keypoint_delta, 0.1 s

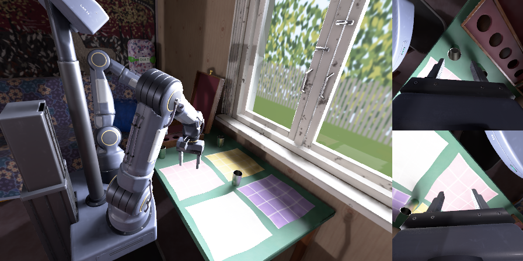R 2 530 719, 0 100 0, -97 0 23, 66. L -158 524 971, 0 100 1, 37 -1 93, 64. Base. Camera 669, 3 45 89, 100 -6 0

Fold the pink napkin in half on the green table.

R496512492497499509503499489 L510508463509500487493499508 B500500500
